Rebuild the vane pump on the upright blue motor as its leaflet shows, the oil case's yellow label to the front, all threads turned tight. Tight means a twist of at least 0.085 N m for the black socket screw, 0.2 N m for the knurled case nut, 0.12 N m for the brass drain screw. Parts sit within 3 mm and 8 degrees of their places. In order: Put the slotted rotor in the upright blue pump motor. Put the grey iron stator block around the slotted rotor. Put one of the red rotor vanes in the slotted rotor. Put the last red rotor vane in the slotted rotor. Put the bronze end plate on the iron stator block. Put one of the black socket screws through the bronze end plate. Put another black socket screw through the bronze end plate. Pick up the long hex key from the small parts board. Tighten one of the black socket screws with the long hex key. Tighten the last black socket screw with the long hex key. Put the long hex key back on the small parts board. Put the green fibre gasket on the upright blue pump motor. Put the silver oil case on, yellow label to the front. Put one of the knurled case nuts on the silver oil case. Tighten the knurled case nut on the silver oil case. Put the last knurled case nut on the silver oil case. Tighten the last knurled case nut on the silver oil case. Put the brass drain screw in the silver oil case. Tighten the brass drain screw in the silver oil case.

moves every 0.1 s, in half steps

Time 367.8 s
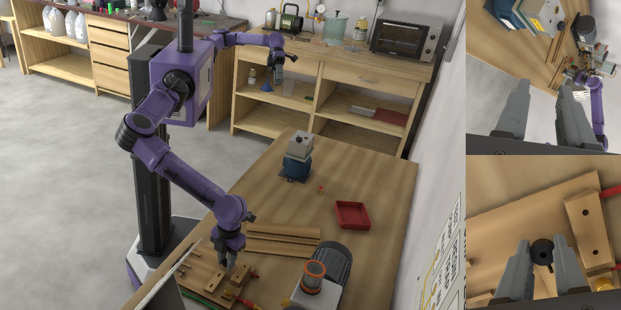C532 R510726453500600500579500439024e442633484 L563654647505557418505418443030e499637747

R527440551500486500500
R542448575500480500500e500488503
R551456595501474502500
R556456604501472502500
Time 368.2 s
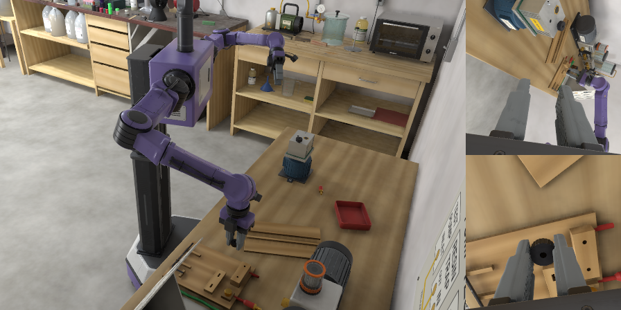C532 R517717466500600499586500449024e441631484 L563654647505557418505418443030e499636747

R559456607501470502500
R560454609500470500500
R560456609500470500500
R560454609500470500500
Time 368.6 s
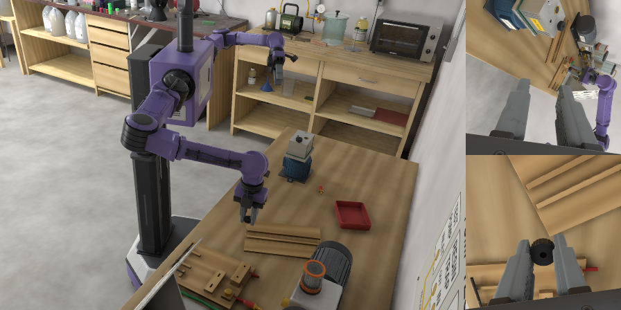C532 R528709485500600499594500465024e445633483 L563654647505557418505418443030e499636747

R559452607501470502500
R559450607501470502500
R558448606500472500500
R558446606500472500500
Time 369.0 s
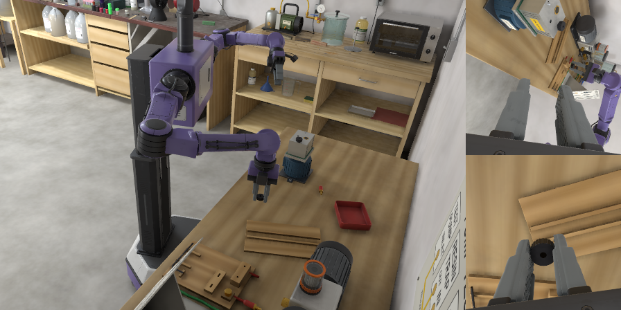C532 R538700503500600499598500482024e456636482 L564654647505557418505418443030e499636747

R556444604500472500500
R556442604500470500500e589518509
R555440603503472500500
R555440603503472500500
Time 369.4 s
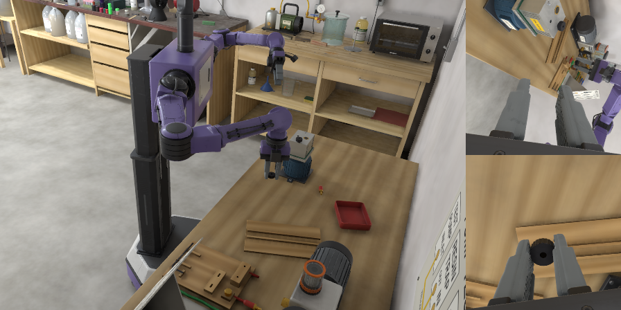C532 R547691519500600499600500497024e471639483 L563654647505557418505418443030e499637747

R556438601500472500500
R555438603500472500500
R556442604500472500500
R558448606502470499500e603484552
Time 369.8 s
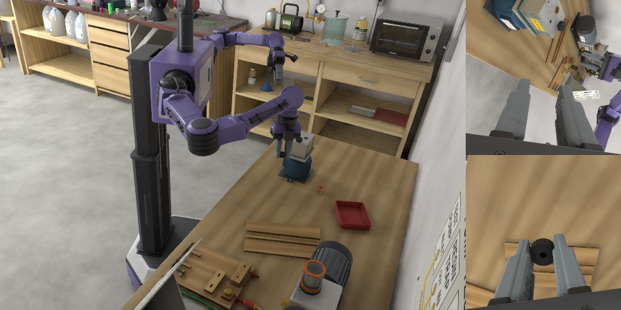C532 R558679539499600499599501516024e489637489 L564654647505557418505418443030e499636747

R559458610502470499500e599488558
R560466612502470499500e599486568
R561476613500470500500e594486575
R561486613500468500500
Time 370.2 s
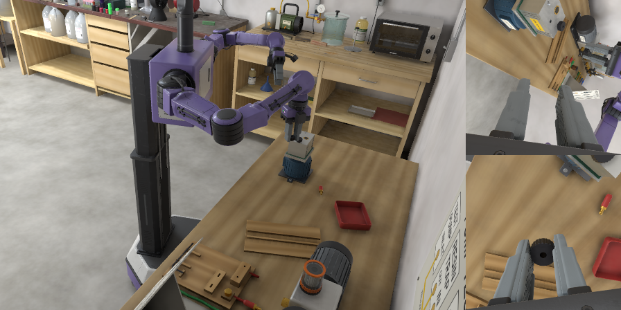C532 R568674558499600499594501534024e507634500 L564654647505557418505418443030e499636747

R562496615502468499500
R562504615502468499500
R562510615500468497500
R562512615500468497500
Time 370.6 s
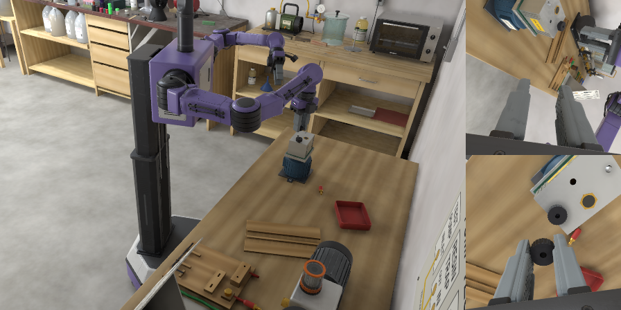C532 R578674576499600499587502550024e521632517 L564654647505557418505418443030e499636747

R561512613500470497500e551500611
R559510607502470499500e543502613
R549516589502474499500
R539522569502480499500
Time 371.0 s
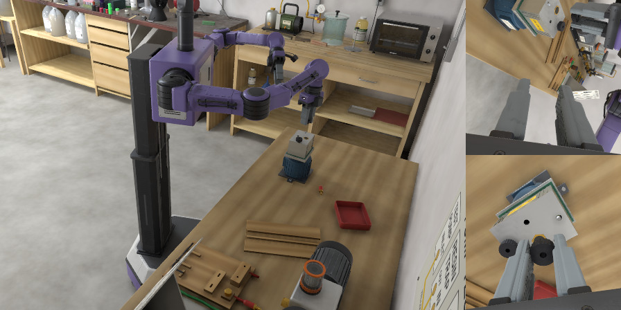C532 R588676595499600499576502564024e529631537 L564654647505557418505418443030e499636747

R525530542
R514534520502494499500
R505526506
hold
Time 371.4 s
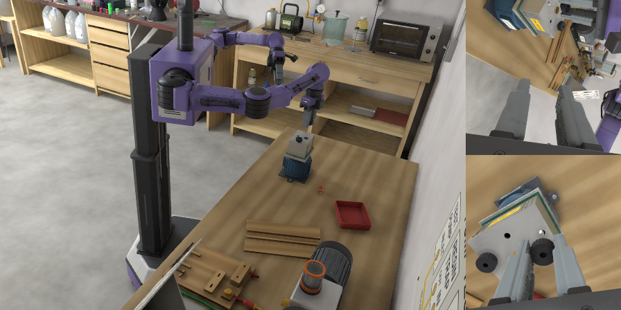C532 R591681601499600500573501569024e530633544 L564654647505557418505418443030e499636747

hold
hold
R497510500500500497500
R493520501
R494528500
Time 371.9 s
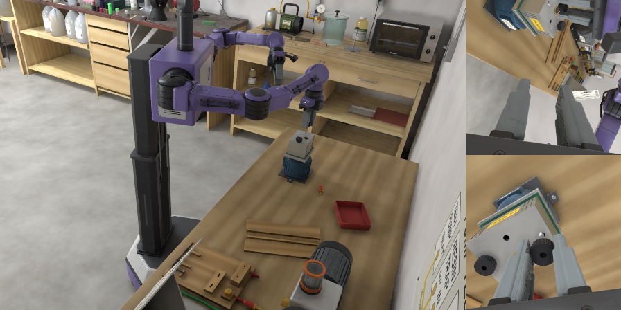C532 R591682601500600500573500569024e530635543 L564654647505557418505418443030e499636747

R497528500
hold
R498510501
hold
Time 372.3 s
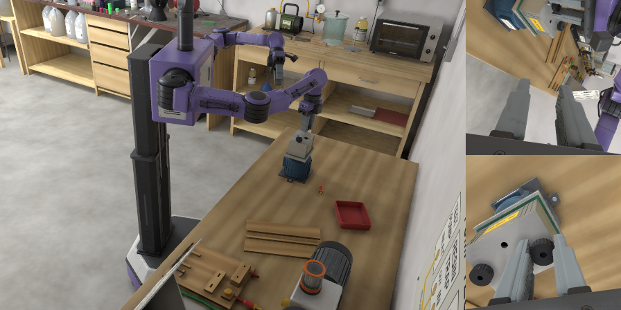C532 R591686601500600500573500569024e530637543 L564654647505557418505418443030e499636747

hold
hold
hold
R500502500
R500506500
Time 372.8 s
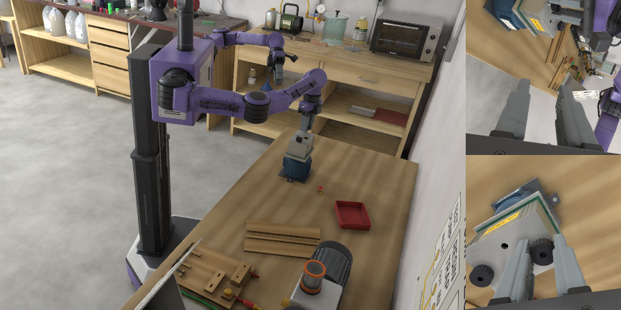C532 R590687601500600500573500569024e530637542 L564654647505557418505418443030e499636747

R500508500
R500510500
R500510500
R500510500
